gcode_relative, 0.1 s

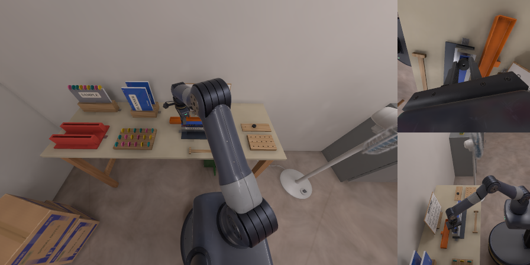R 589 251 108, 0 0 -100, 89 45 0, 26. Base. Head 0 52. Camera 17 154 723, 61 0 -79, 0 -100 0

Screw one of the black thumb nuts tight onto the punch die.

G91 G1 X0.0 Y0.0 Z0.0 A0.0 B0.0 C-11.2 S16.7
